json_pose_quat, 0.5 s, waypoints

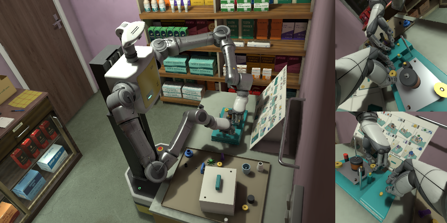R 543 -36 65, 2 29 -96, 97 23 9, 11, tips 16 38 135, 26 61 136, 7 70 139, -11 43 71. L 585 72 53, 0 0 -100, 4 100 0, 17, tips 16 -34 134, 26 -67 135, 6 -67 134, -11 -45 62. Base. Camera 832 -1061 1168, -39 65 -65, 91 37 -18
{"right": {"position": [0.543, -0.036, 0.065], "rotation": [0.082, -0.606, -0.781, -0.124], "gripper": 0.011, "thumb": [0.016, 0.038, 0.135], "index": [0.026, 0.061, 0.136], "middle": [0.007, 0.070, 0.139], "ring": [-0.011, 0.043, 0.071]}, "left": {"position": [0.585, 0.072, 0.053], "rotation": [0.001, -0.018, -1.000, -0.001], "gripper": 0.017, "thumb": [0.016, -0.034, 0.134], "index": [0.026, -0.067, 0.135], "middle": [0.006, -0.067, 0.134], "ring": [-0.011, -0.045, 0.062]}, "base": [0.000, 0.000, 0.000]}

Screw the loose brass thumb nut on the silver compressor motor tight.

{"right": {"position": [0.543, -0.036, 0.046], "rotation": [0.085, -0.607, -0.781, -0.121], "gripper": 0.009, "thumb": [0.017, 0.039, 0.135], "middle": [0.007, 0.067, 0.138]}, "left": {"position": [0.583, 0.072, 0.052], "rotation": [0.000, -0.012, -1.000, 0.003], "gripper": 0.020, "thumb": [0.016, -0.033, 0.134], "index": [0.026, -0.069, 0.135], "middle": [0.006, -0.068, 0.135]}}
